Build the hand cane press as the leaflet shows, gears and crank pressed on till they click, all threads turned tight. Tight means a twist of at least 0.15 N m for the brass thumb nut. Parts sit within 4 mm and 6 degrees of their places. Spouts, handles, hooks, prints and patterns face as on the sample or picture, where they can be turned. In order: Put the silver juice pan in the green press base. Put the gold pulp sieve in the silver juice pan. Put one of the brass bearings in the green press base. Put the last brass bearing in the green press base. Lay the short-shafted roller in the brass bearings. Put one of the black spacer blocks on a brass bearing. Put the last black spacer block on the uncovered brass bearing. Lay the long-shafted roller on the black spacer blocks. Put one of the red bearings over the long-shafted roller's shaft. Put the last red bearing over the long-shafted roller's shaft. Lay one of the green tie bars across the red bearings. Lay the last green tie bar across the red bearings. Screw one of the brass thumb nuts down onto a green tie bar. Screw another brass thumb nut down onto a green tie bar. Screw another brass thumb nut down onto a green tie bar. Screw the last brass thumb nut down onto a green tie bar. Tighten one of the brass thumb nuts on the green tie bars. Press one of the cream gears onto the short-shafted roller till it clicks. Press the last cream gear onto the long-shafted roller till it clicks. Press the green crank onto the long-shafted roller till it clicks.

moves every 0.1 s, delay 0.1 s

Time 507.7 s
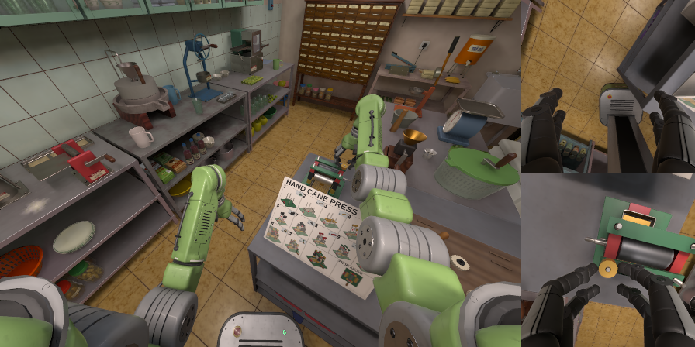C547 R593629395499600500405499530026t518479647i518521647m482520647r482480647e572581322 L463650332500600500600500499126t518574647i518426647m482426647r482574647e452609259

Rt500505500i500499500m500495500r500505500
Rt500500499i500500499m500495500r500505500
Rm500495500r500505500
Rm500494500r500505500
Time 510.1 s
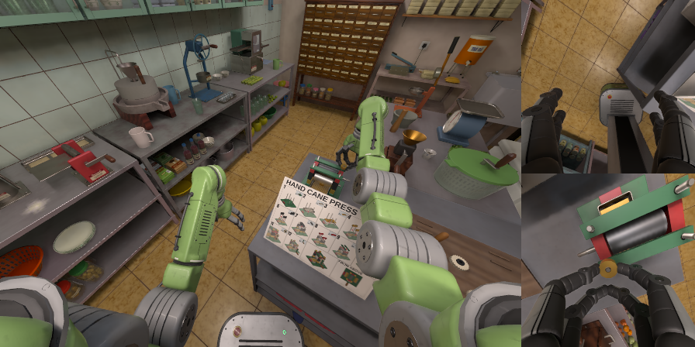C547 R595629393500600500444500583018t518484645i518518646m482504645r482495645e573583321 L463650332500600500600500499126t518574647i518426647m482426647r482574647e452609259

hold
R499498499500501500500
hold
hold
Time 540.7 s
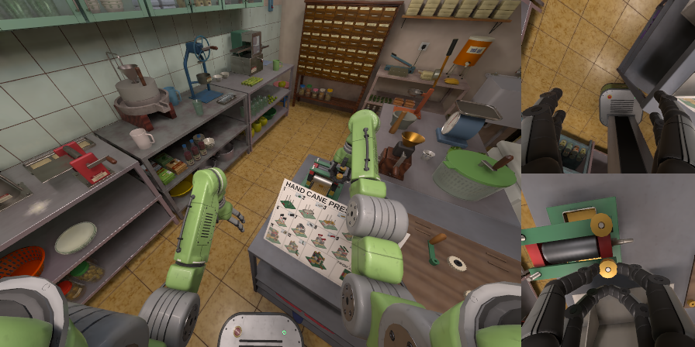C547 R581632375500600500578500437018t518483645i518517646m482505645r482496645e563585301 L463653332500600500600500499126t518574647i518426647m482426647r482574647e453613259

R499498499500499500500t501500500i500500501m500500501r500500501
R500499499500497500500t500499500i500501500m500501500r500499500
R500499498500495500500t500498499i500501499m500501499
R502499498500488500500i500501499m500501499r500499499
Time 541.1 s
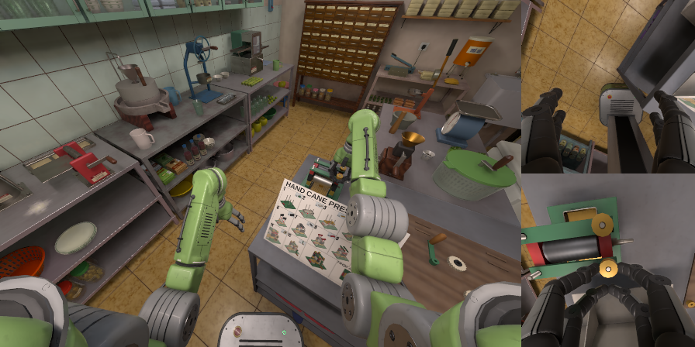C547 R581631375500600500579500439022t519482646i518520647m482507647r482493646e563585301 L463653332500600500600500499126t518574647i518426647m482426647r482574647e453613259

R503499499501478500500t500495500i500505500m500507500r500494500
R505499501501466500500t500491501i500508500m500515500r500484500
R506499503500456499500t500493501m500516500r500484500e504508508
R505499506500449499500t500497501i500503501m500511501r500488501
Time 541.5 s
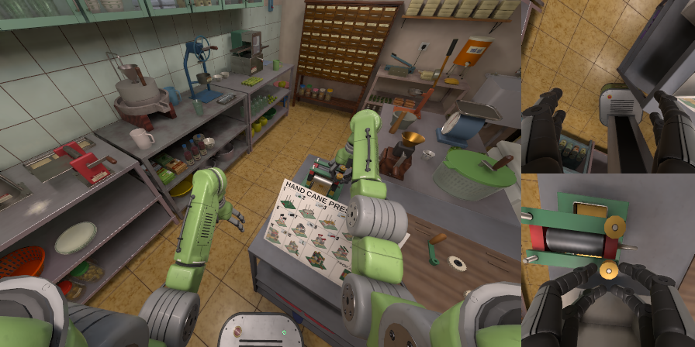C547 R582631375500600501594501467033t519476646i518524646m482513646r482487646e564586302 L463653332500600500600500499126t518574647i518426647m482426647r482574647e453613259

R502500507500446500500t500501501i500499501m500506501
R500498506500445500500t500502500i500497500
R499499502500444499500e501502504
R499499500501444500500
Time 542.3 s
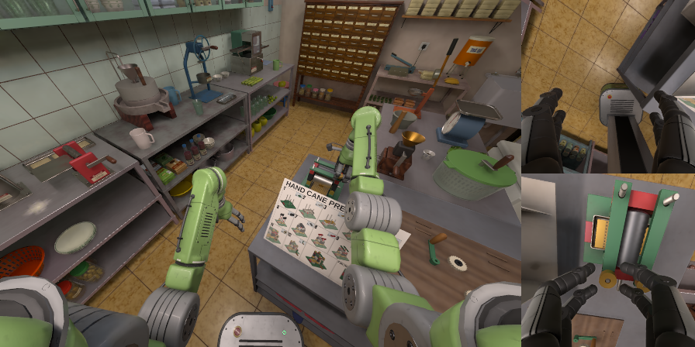C547 R584631379500600501528499596035t519475646i518525647m482525647r482475647e565589306 L463652332500600500600500499126t518574647i518426647m482426647r482574647e453613259

R499499499500444500500e500499501
R499500498500444499500e500501502
R500499499500444499500e500500502
R500498499500444500500e500499502
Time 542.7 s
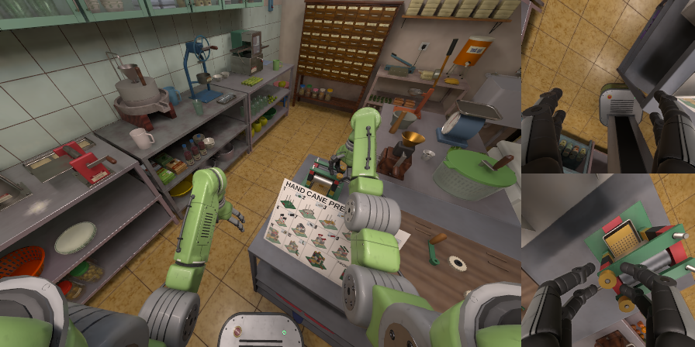C547 R584631378500600500447500585035t519475646i518525647m482525647r482475647e565590306 L463653332500600500600500499126t518574647i518426647m482426647r482574647e453613259

R499499499500444500500e500500502
R499499499500444500500e500500501
R499499498500444500500e500500501
R500499498501444500500e500500501
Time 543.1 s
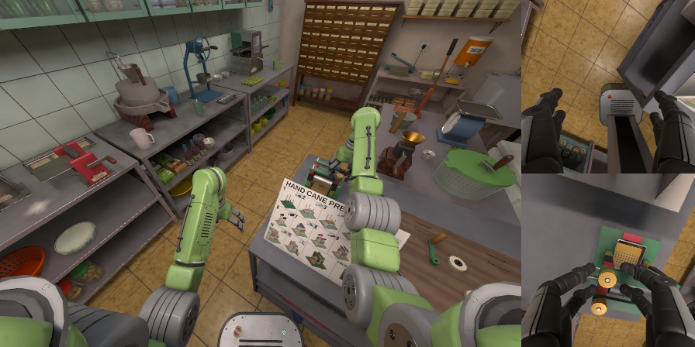C547 R584631379500600500402500518035t519475646i518525647m482525647r482475647e565590306 L463652332500600500600500499126t518574647i518426647m482426647r482574647e453613259

R500499499501444500500e500501501
R499499499500444499500e500500502
R499499499500444499500e499499502
R498499499500444499500e499500501
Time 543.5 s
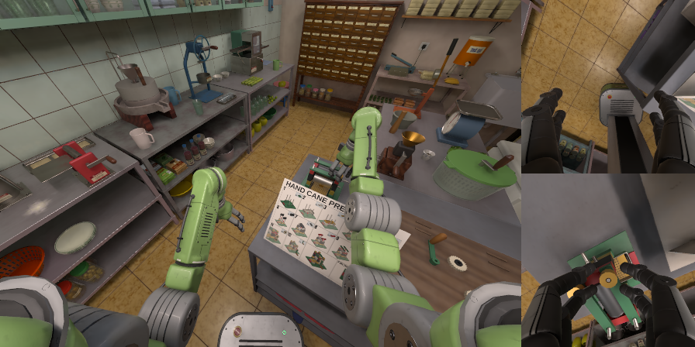C547 R584631379500600500421500439035t519475646i518525647m482525647r482475647e565590306 L463652332500600500600500499126t518574647i518426647m482426647r482574647e453613259

R497499498500445500500e499501501
R494499497500444500500e498502500
R492498496501444500500e496504498
R492499494501447500500e496508497
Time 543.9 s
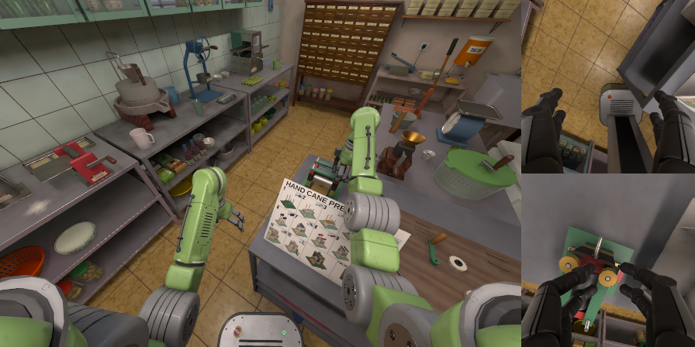C547 R582631378500600500492500400035t519475646i518525647m482525647r482475647e565590306 L463652332500600500600500499126t518574647i518426647m482426647r482574647e453613259

R494500492500451500500
R497499493500461500500
R500499494500472499500
R501499496500485499500
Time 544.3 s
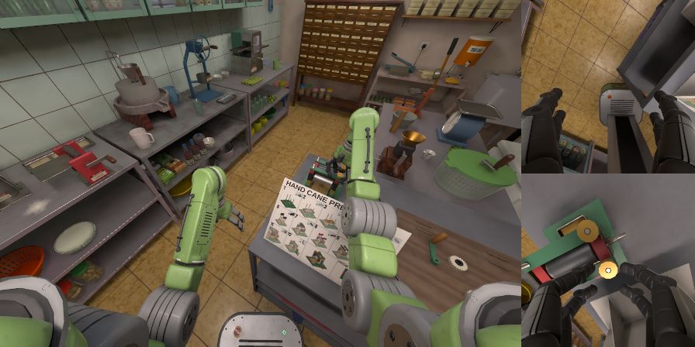C547 R580630376500600501559501419035t519475646i518525647m482525647r482475647e564593304 L463652332500600500600500499126t518574647i518426647m482426647r482574647e453612260

hold
hold
Rt500502500i500497500m500497500r500503500
Rt500504500i500495500m500494500r500505500
R499499499t500504500i500495500r500506500
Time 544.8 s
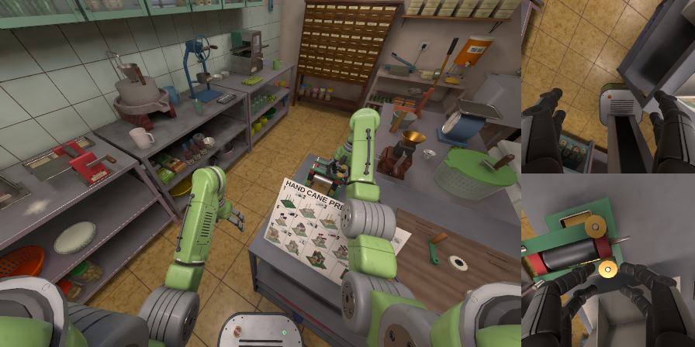C547 R581630375500600501569500428034t519475646i518524647m482524647r482476647e564594304 L463652332500600500600500499126t518574647i518426647m482426647r482574647e453612260

Rt500504500i500495500m500494500r500506500
Rt500504500i500495500m500494500r500506500
Rt500504500i500500499m500494500r500506500
Rt500499500i500501500m500494500r500506500
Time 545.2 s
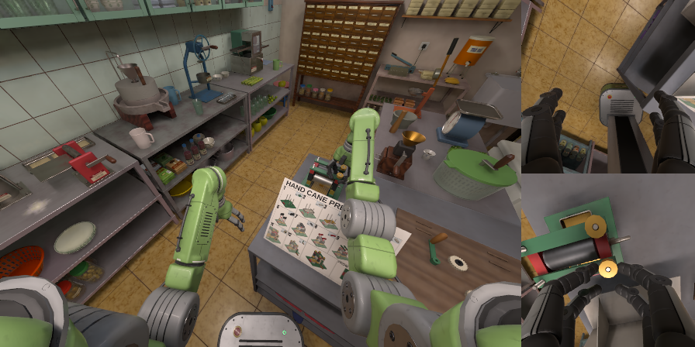C547 R580630375500600501569500428025t519480646i518520647m482518647r482482647e563593304 L463652332500600500600500499126t518574647i518426647m482426647r482574647e453612260

Rt500499500m500494500r500506500
Rm500494500r500506500
Rm500494500r500506500
Rm500494500r500506500
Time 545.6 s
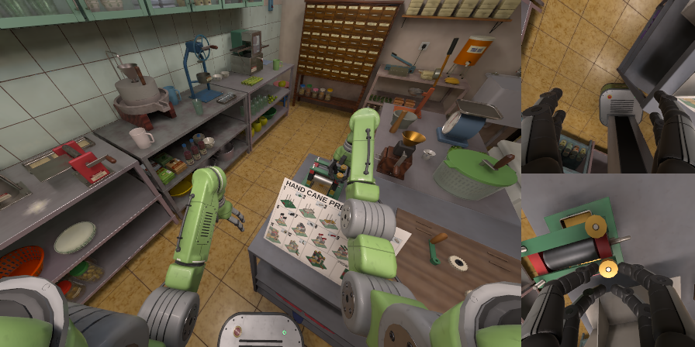C547 R580630375500600501569500428026t519480647i518521647m482510647r482490647e564593304 L463652332500600500600500499126t518574647i518426647m482426647r482574647e453612260

Rt500508497i500489496m500490495r500510495
Rt500521491i500470486m500473483r500527483
Rt500503499i500494498m500493497r500507497
Rt500515494i500477490m500476487r500524487
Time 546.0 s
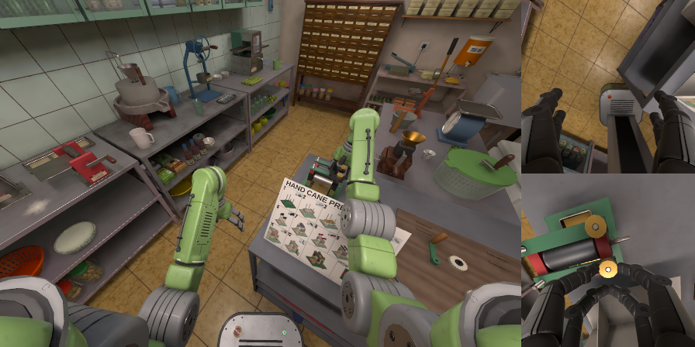C547 R580630375500600500569500428020t519482646i518518646m482505646r482495646e563594304 L463652332500600500600500499126t518574647i518426647m482426647r482574647e453612259

Rt500526487i500462479m500462473r500538473
R499499499500501500500t500532482i500456471m500456464r500543464
R498499500500510500500
R497499501500521500500r500543465
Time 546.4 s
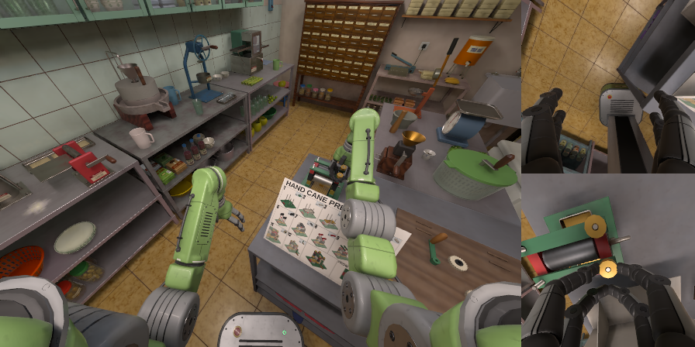C547 R580630375500600500569500427019t519483646i518518646m482504646r482495646e563593304 L463652332500600500600500499126t518574647i518426647m482426647r482574647e453612259

R497498503500534500500
R497498505500545500500
R498498507501552500500
R499498507501555500500e500489505
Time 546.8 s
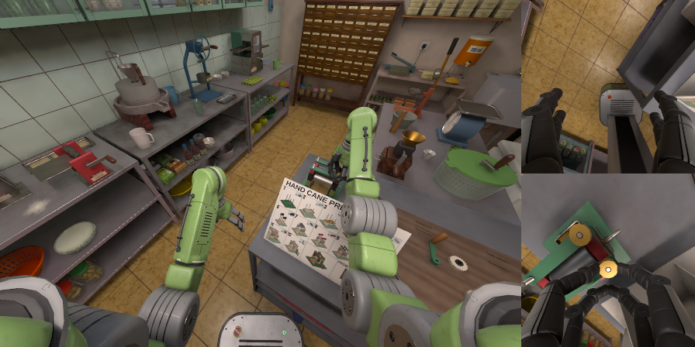C547 R580630377500600500537500407018t519484645i518518646m482504646r482495646e563590305 L463652332500600500600500499126t518574647i518426647m482426647r482574647e453612259

R501498507500556500500e501489506
R502499507500556500500
R504499506501556500500
R505498504501556500500e504492505
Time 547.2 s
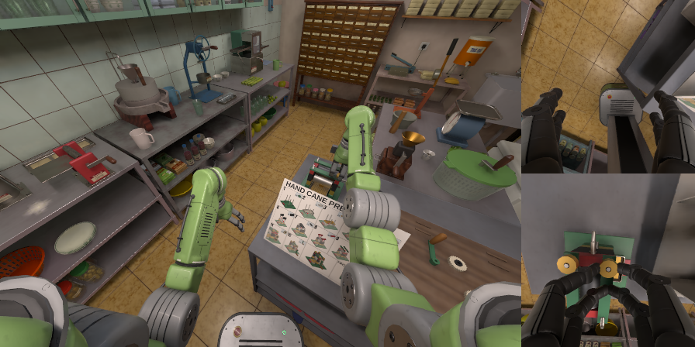C547 R580631381500600500448500415018t519484645i518518646m482504646r482495646e563585307 L463652332500600500600500499126t518574647i518426647m482426647r482574647e452613259

R506498503500556500500e504497504
R507499502500556500500e504498504
R507498500500557500500e504498502
R507498498500557500500e504500501
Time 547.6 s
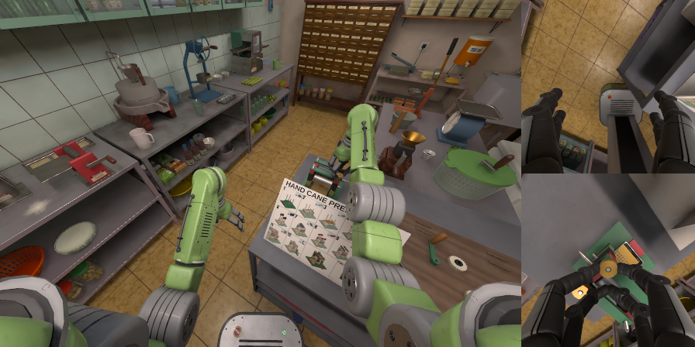C547 R583631383500600500402500482018t519484645i518518646m482504646r482495646e565583309 L463652332500600500600500499126t518574647i518426647m482426647r482574647e452613259

R507499497500556500500e504501499
R507499495500556500500e504500498
R505499494500557501500e503501496
R504499492500557501500e502502496
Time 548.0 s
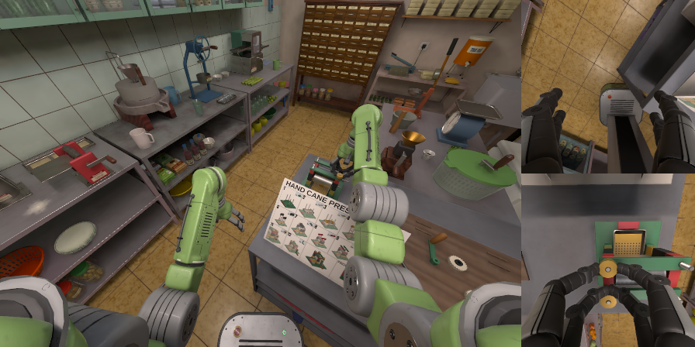C547 R587631382500600500421500561018t519483645i518517645m482505646r482496646e567583308 L463652332500600500600500499126t518574647i518426647m482426647r482574647e453613260

R502499492500556500500e501502495
R501499491500556500500e500503495
R499498491500557500500e499504495
R497499491500557500500e499503495
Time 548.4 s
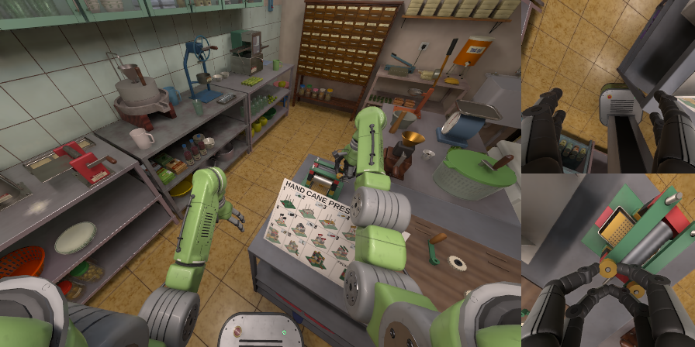C547 R588631379500600500482500598018t519483645i518517645m482505646r482496646e567584306 L463652332500600500600500499126t518574647i518426647m482426647r482574647e452613260

R496499492500556500500e498503495
R494499492500557501500e497502495
R493499494500557501500e496500494
R492499495500557500500e496499496 Le500500501
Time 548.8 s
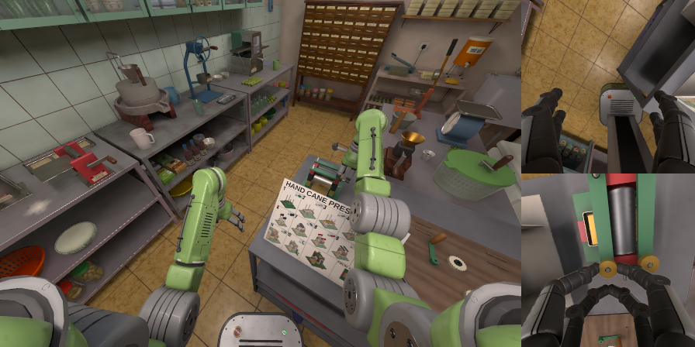C547 R587632376500600500561500579018t519483645i518517645m482505646r482496646e566586303 L463653332500600500600500499126t518574647i518426647m482426647r482574647e453613260

R491498496500556500500e495502498
R491499498500556500500e496500499 Le500502501
R491499500500554500500e496499500
R492498501500550500500
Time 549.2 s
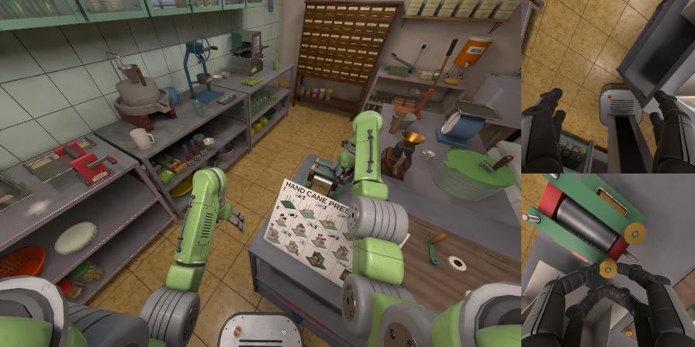C547 R584632374500600500600500496018t519483645i518517645m482505646r482496646e564587301 L463653332500600500600500499126t518574647i518426647m482426647r482574647e453614260

R494498501500539500500
R496499501501528500500e499499502
R497499500501515500500e500504502
R499498499500505500500
